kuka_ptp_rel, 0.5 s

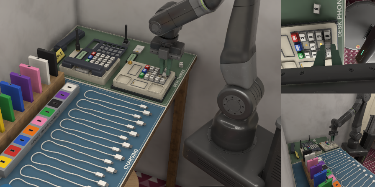R joints -13 14 116 0 50 81, 369 6 66, 0 0 -100, -93 -37 0, 12. Torso joints 373. Base. Camera -466 1027 1013, 53 -57 -63, -71 -70 3

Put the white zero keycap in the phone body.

PTP_REL {A1 -0.07, A2 0.75, A3 0.48, A4 0.01, A5 -1.22, A6 0.06}
GRIP(10.2)
